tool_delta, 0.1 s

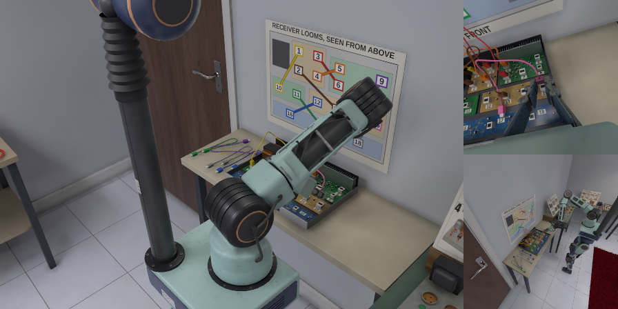R 224 910 1138, 53 71 47, 67 0 -75, 18. Base. Camera 991, -3 55 84, 100 6 0

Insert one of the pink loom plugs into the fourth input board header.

R500500500500500500482 B500500500
